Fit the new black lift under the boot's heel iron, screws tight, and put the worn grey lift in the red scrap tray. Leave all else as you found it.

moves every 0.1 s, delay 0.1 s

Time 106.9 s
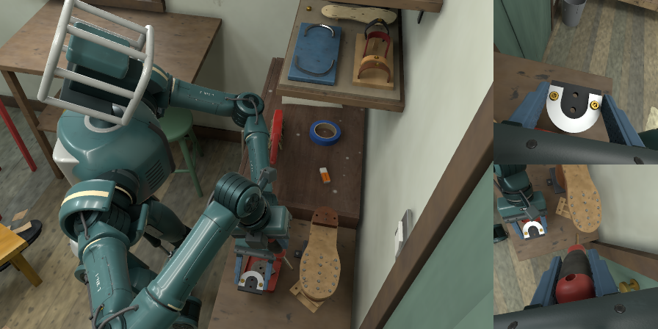C549 R514693362535593512592468477032e449675307 L505765376485571431402500521066e502711487

L523466523
L524467523
L525468525
L526470527
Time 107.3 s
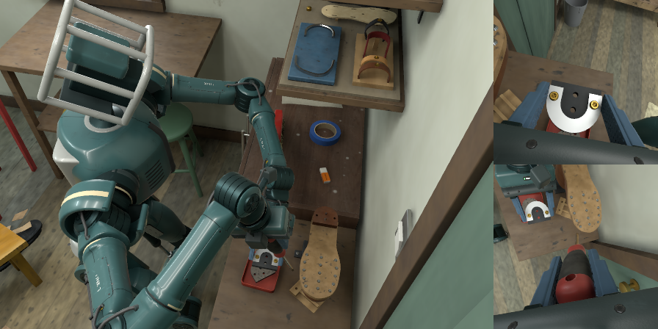C549 R514693362535593512592468477032e449675307 L515750386485571431402500521066e503705495

L528473528
L529476529
L530480529501499500500
L531484530e498492512
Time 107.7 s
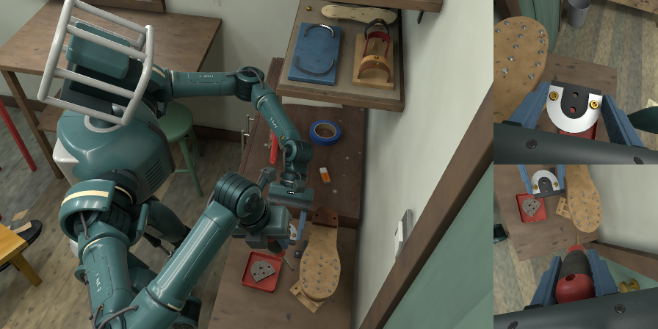C549 R514693362535593512592468477032e449675307 L527738398485571431402500522066e503701503

L531489531e499494509
L533493533e498496509
L533499533e499501505
L533502533
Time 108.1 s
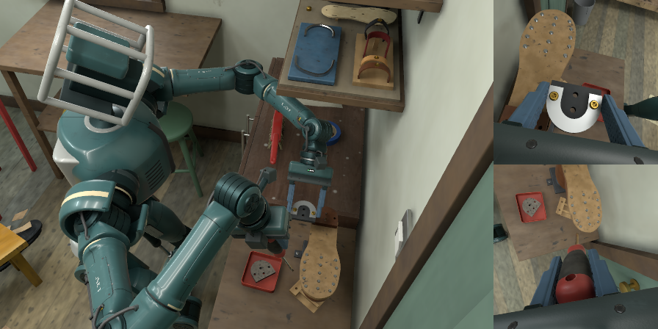C549 R514693362535593512592468477032e449676307 L540733411485572432402499521066e503698507

L532507532
L531508530
L523507523
L515505515
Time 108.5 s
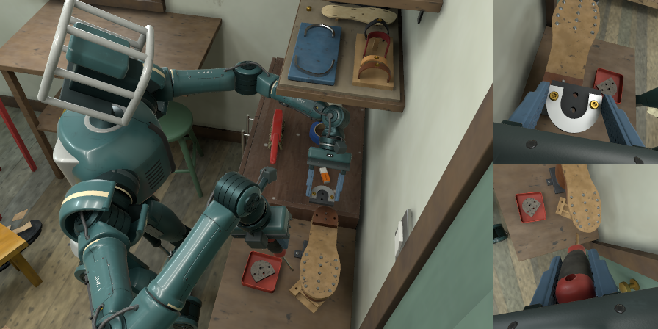C549 R514692362535593512592468477032e449675307 L554735424485571432402499521066e503700507

L507502507
hold
hold
hold
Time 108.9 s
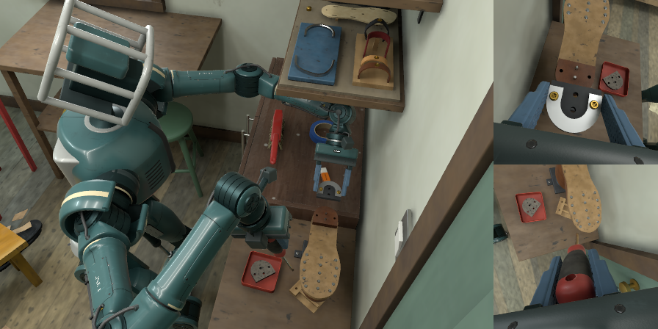C549 R514693362535593512592468477032e449675307 L558736429485572432402499521066e503700505

hold
L500501498
L499502494
L498503489
L497504485
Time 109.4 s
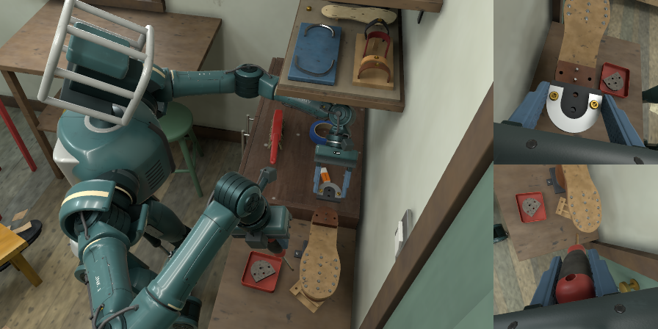C549 R514693362535593512592468477032e449675307 L558737427485572432402499521066e503700505

L497505483
L496506482501500501500
L496506482
L497506483500501501500
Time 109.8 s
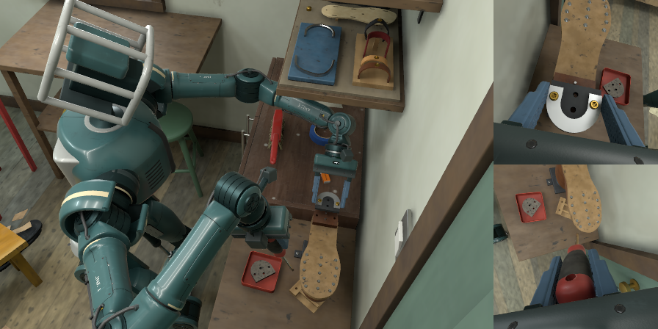C549 R514693362535593512592468477032e449675307 L556739420484572432402498521066e503701500

L497506487
L498506491
L499506495
L500506498
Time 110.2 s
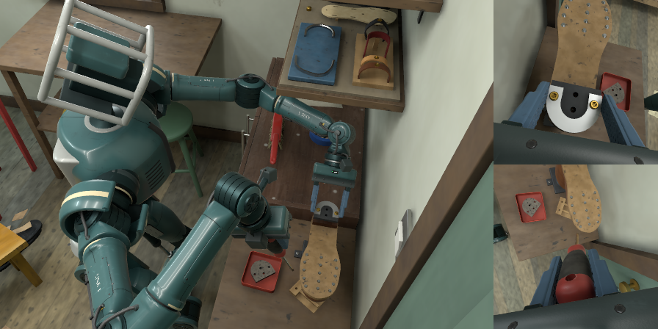C549 R514693362535593512592468477032e449675307 L555742415483572432402498522066e504703496

L500506500
L500505501
L500504501
L500503500
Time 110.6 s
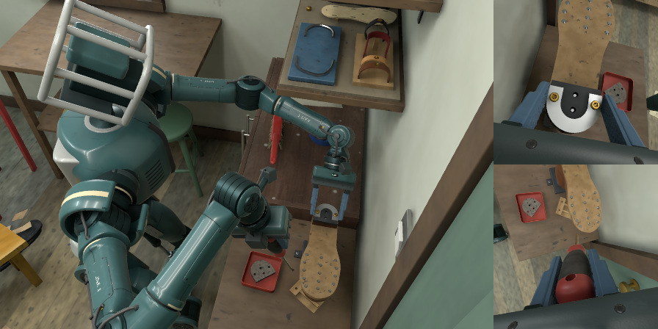C549 R514693362535593512592468477032e449675307 L555744414483572432402498522066e504704495

L500502500
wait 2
L500502500500500501511
hold
R500500500
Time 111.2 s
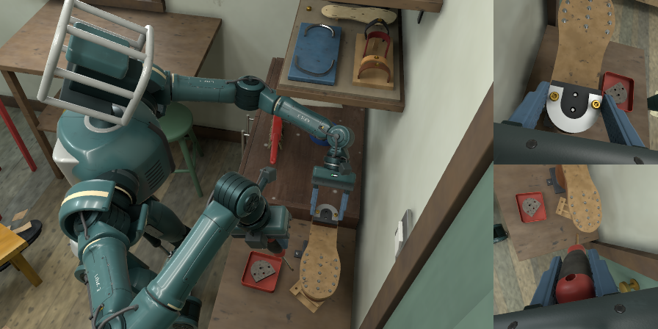C549 R514692362535593512592468477032e449675307 L555744415484572432402498522068e503704495

hold
hold
hold
L500498501
L501496503
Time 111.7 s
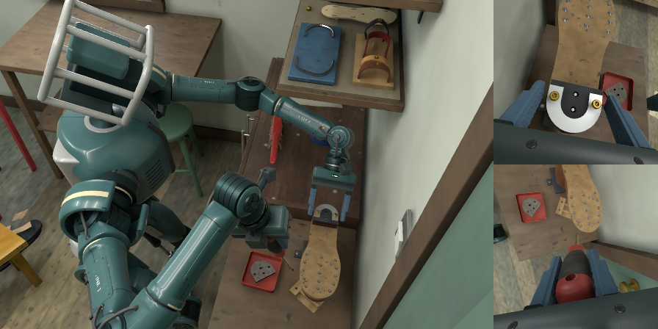C549 R514693362535593512592468477032e449675307 L555745415483572432402498522077e503704495

R502500504 L501493507
R507500512499500502500 L501490511501498500500
R515501524498499505500 L499487512501493499500
R523502537498498507500 L494487512502484498500
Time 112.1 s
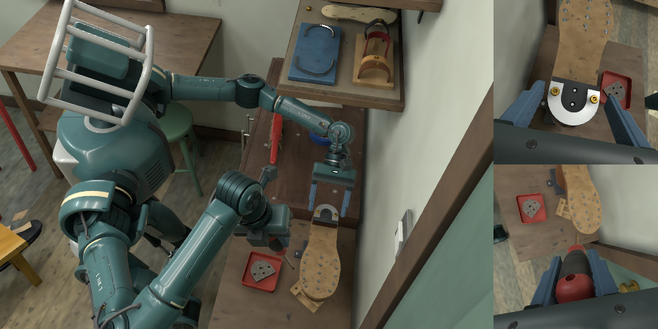C549 R515693364534593511592469477032e451674309 L556742417484572432402497521077e503703498

R527503544498497508500 L488488512502477498500
R526503544498497507500e539481538 L483489511501472497500e487475550
R524503541498498507500 L481490509500470497500e485463541
R522502537498499506500 L480491508498471498500e486462529
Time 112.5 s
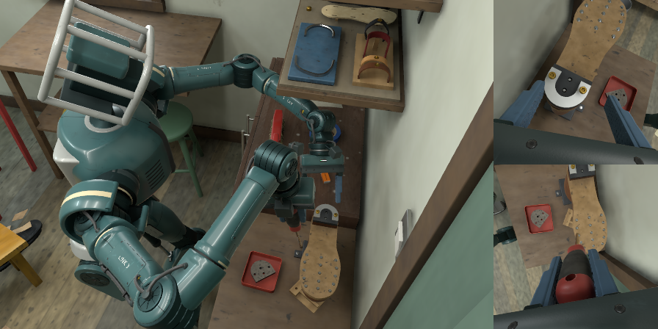C549 R526694381523597510596479481032e469667322 L552737422508574433401501490077e500696517

R520502533499498505500 L482492507496474498500
R519502531499498505500 L484493507496476498500e490479514
R519502531499498506500 L483492507495476498500e493498512
R522503535498498506500 L483491508493474497500e496521512
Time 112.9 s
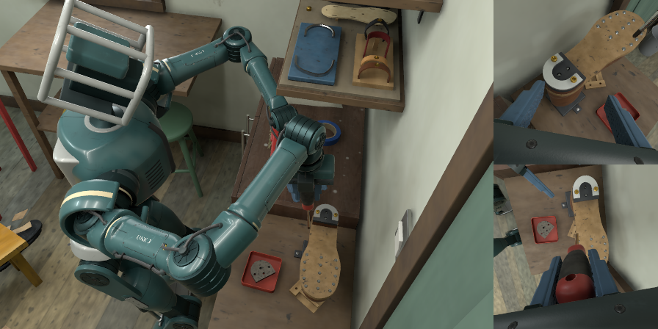C549 R535695396513599508598488484032e481663338 L544733425537570439412504453077e495683527

R524503539498498506500 L483489509492472495500e499527508
R522505537498498506500 L486489509492475495500
R519508531499499505500 L489491507492481495500
R513511520500499503500 L493496504495488497500
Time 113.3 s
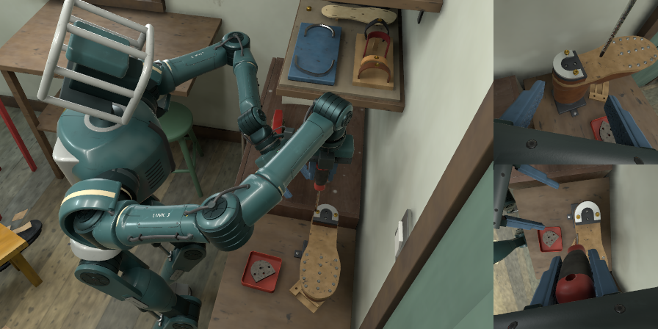C549 R545696411503600506599498487032e491662359 L537729429561561450436502423077e494691530

R506509510
R502506502500500500500 L500499499
hold
R500500500
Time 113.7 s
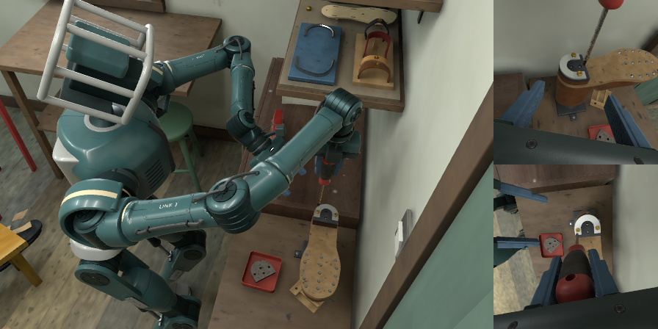C549 R549700416500600506599501488032e493665367 L535728430568557454444500417077e494693530

hold
hold
hold
R501501500500476500500
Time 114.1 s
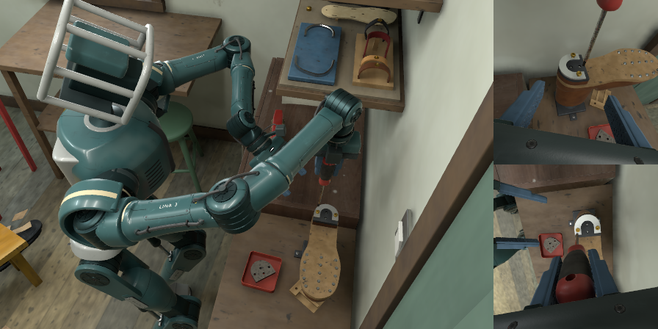C549 R549700416500600506599501488032e493665367 L535728430568557454444500417077e494693530

R501503500500452501500
R501504500500442501500
R500505500500440500500
R499505499500440500500
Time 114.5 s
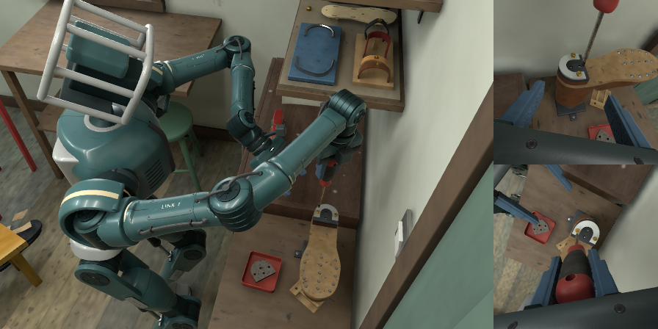C549 R549701416496600504586501551032e495667369 L535728430568557454444500417077e494693530

R499504500501440501500
R500504499500440501500
R500504500500444500500
R500503500500464500500
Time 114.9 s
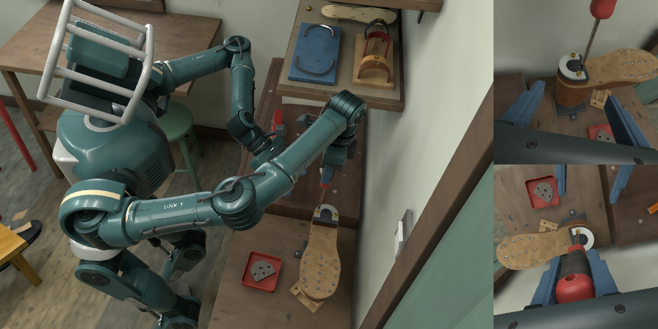C549 R549703416494600499516501599032e496669371 L535728430568557454444500417077e494693530

R500501500500487500500
R500500499500498500500
hold
R500500500
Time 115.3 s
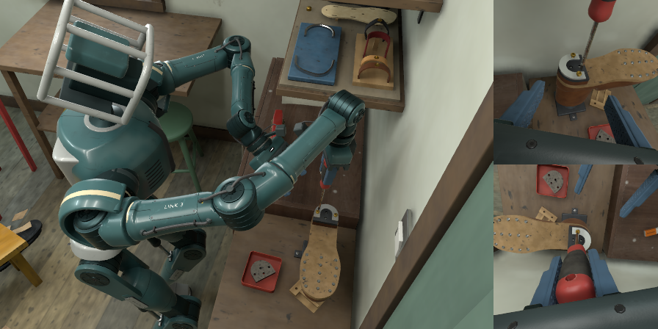C549 R549704416495600498494501600032e496670372 L535728430568557454444500417077e494693530

R500506500
R500512501500504500500
R500510501500524500500
R500503501500547500500
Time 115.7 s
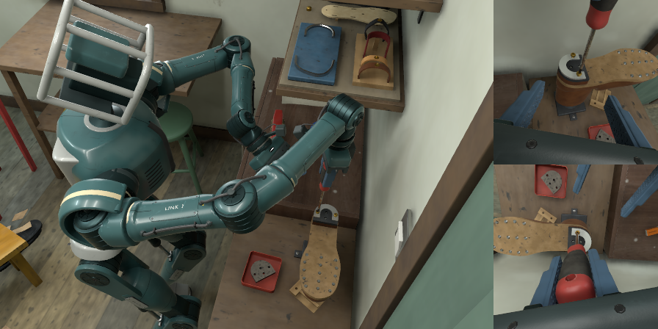C549 R549707416495600499500501600032e496671371 L535728430568557454444500417077e494693530

R500503500500558500500
R500503501500561500500e497496492
R501503501500561500500
R501503501499561500500
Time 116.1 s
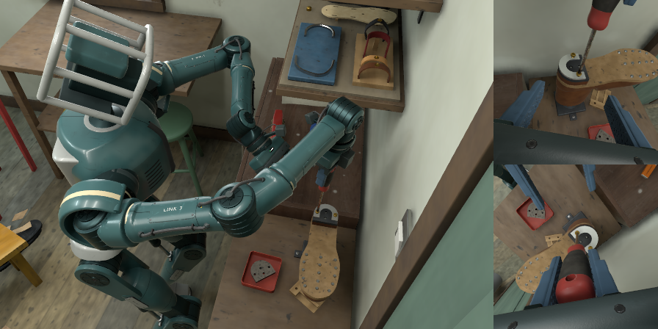C549 R549707416496600504574501567032e496670368 L535728430568557454444500417077e494693530

R501502501499561500500
R501502500499561499500
R501502500500562499500
R502502500500561500500
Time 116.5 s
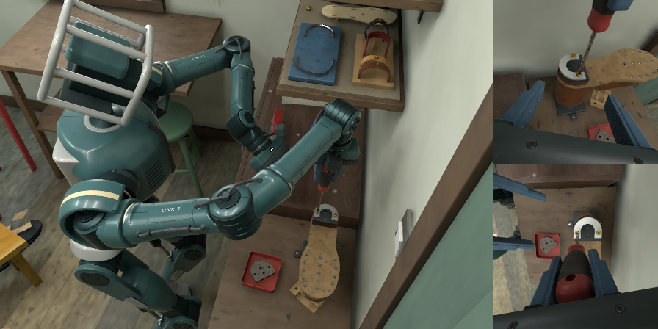C549 R549707417500600505599501485032e495669366 L535728430568557454444500417077e494693530

R502502500500561500500
R501502500499561500500
R501502499499562499500e495489500
R501502499499561499500
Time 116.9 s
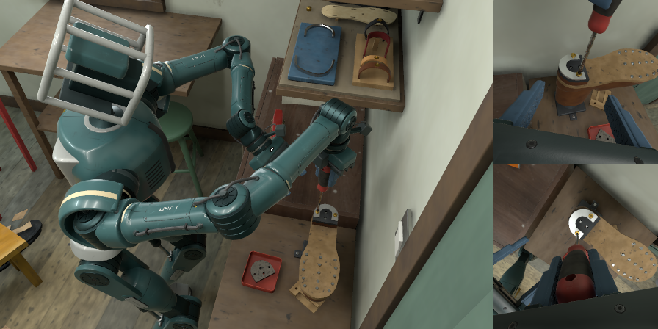C549 R549707417504600504551501414032e493666365 L535728430568557454444500417077e494693530

R501502499499561499500
R501502499499561500500
R501502499499561500500
R500502499499561499500
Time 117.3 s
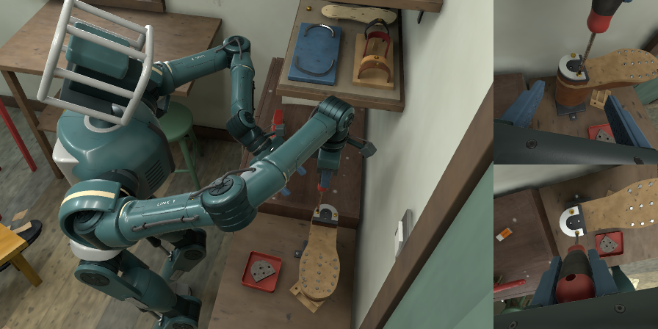C549 R549707416505600499465501406032e492662366 L535728430568557454444500417077e494693530

R500502499499561499500
R500502499499560499500
R500502499499561500500e497493511
R500501500499557499500
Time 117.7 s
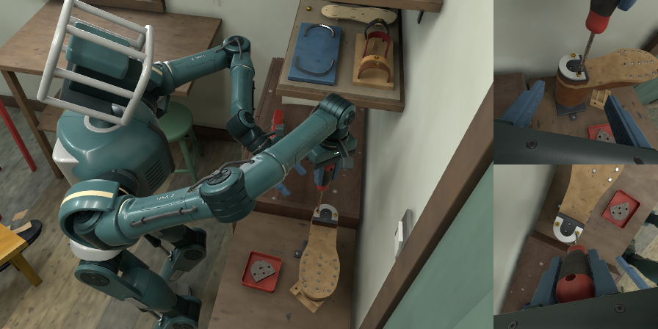C549 R549707416502600496405501468032e491660370 L535728430568557454444500417077e494693530

R501497500499537499500
R501493500499510499500
R501492499500478500500
R500496500500453500500
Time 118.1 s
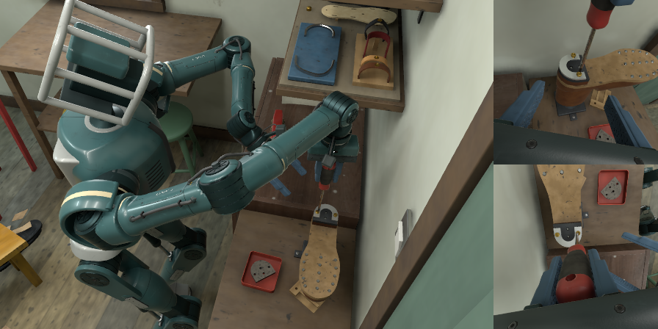C549 R549705416501600495400501505032e490658373 L535728430568557454444500417077e494693530

R501500500500442500500
R501500501500439500500
R500500501501440501500
R500500501501439501500
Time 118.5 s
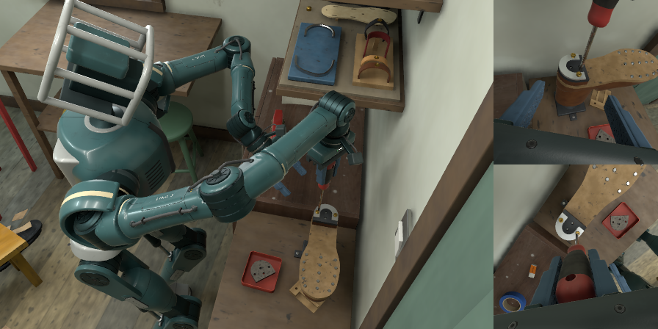C549 R549705416505600497429501429032e491660369 L535728430568557454444500417077e494693530

R500500501501439500500
R500500501500440500500
R500500501500439500500
R500500501501439500500
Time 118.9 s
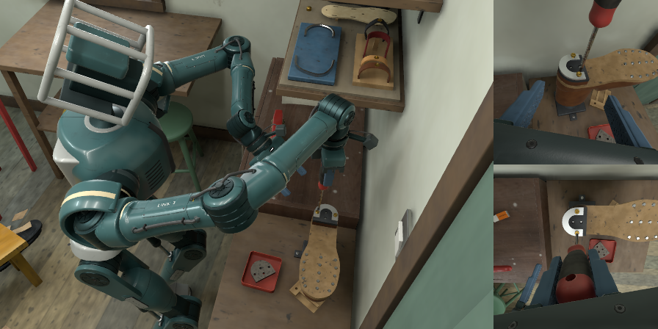C549 R550705416505600501510501400032e492663366 L535728430568557454444500417077e494693530

R500500501501440500500e502505498
R499499501500440500500
R499499501500440500500
R499500500500440501500
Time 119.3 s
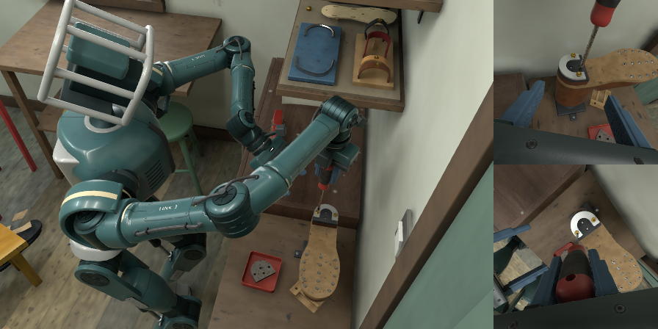C549 R549705417503600505583501445032e493666365 L535728430568557454444500417077e494693530

R499500500500439501500
R499500500500439500500
R499500500501439500500
R499500499501439500500
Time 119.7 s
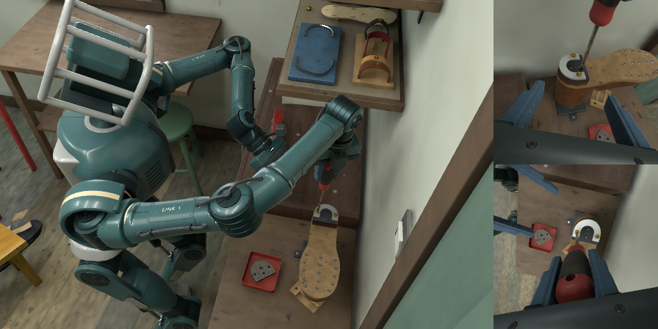C549 R549705417498600505595501530032e495669367 L535728430568557454444500417077e494693530

R499500499500439500500
R500500500500439500500
R500500500500439501500
R500500499500444500500
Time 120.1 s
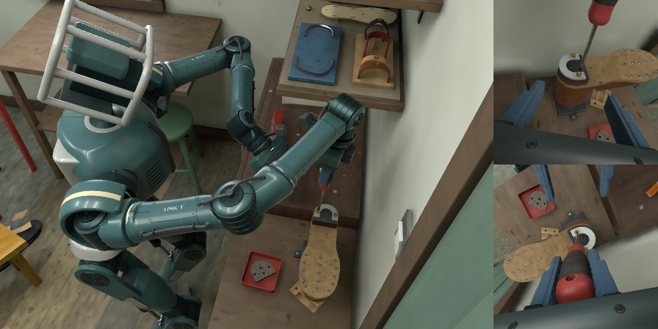C549 R549705416495600501537501593032e496671370 L535728430568557454444500417077e494693530

R500500499500464500500
R500499499500486500500
hold
hold
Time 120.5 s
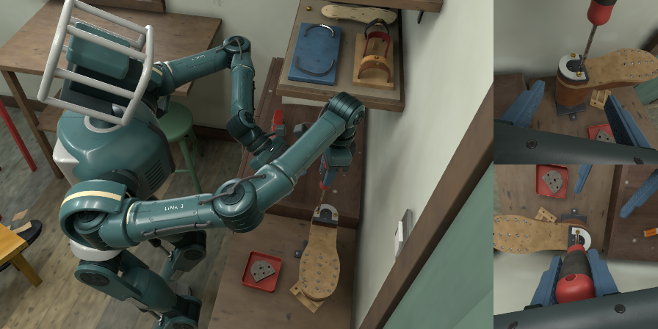C549 R549705416495600499494501600032e496671371 L535728430568557454444500417077e494693530

R499505501
R499509501500504500500
R499507500500525500500e500500495
R500502501500547500500e498496495
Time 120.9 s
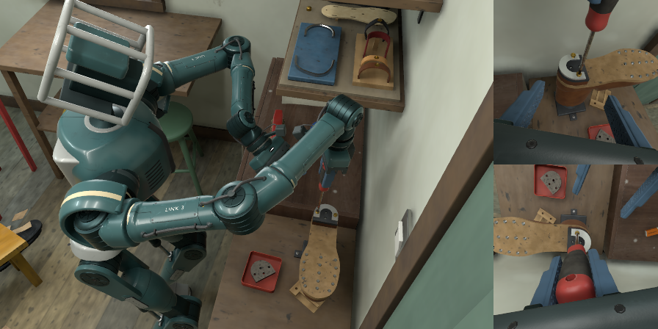C549 R549707416495600499500501600032e496672371 L535728430568557454444500417077e494693530

R500502501500559500500
R501502501499561500500
R501502501500561500500
R501502500500561500500
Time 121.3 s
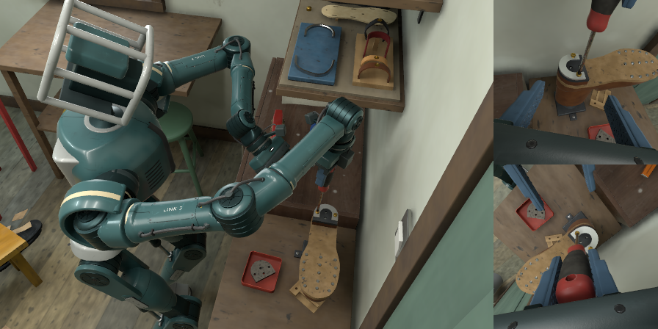C549 R549707417496600503575501567032e496671368 L535728430568557454444500417077e494693530

R501502500500561500500
R501502500499560500500
R501502501499561500500
R501502500499561500500
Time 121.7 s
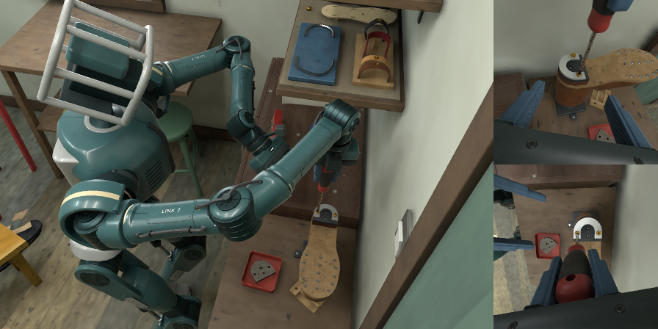C549 R549707417500600506599501484032e495669365 L535728430568557454444500417077e494693530

R501502500500561500500e496491497
R501502499500561500500
R500502499500561500500
R500502500499561500500
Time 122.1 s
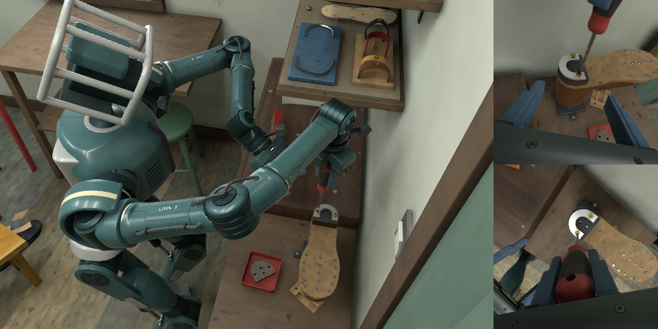C549 R549707417504600504550501413032e493666364 L535728430568557454444500417077e494693530

R501502500499560500500
R500502499499561500500
R500502499500561500500
R500502499500560500500e497492509
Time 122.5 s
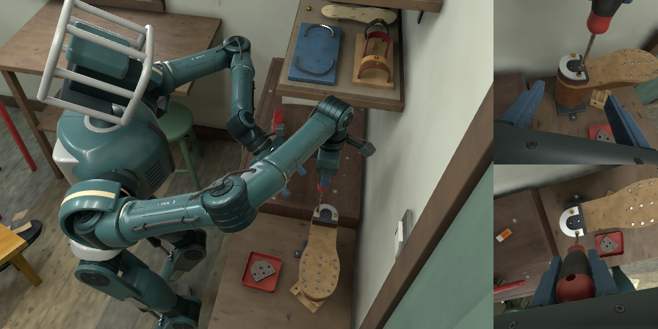C549 R549707416505600499464501407032e492663366 L535728430568557454444500417077e494693530

R500502500499561500500
R500502500499561500500
R500502500499561500500
R500501499499556499500
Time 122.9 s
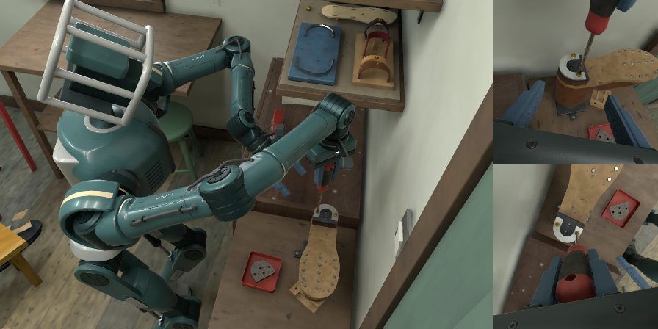C549 R549707416502600495405501469032e491660370 L535728430568557454444500417077e494693530

R500497500499536499500
R500493499500510500500
R501493499500478500500
R500496500500453500500
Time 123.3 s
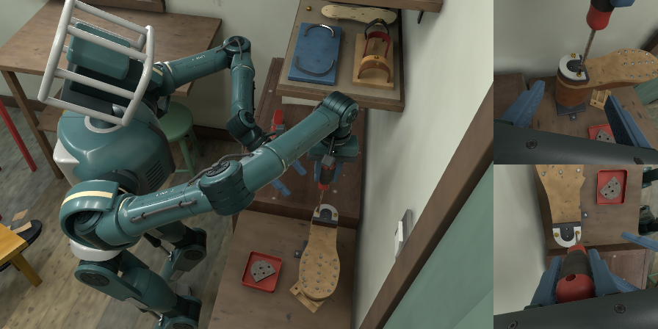C549 R549706416500600495400501506032e491659373 L535728430568557454444500417077e494693530

R500499501500442500500
R501500501501439500500
R501501501501440500500
R500500501500439500500
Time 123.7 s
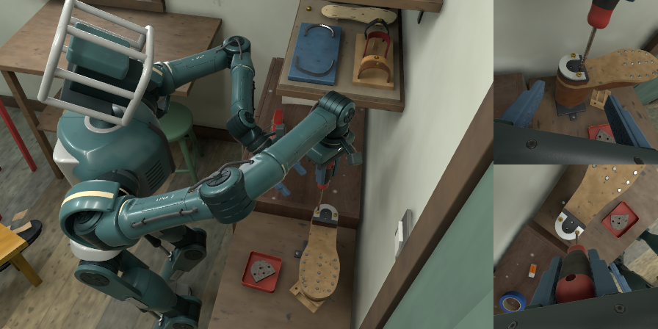C549 R549705416505600497429501430032e491660369 L535728430568557454444500417077e494693530

R500499501500439500500e501504493
R500500501500440501500
R500500501501440501500
R500500501501440500500
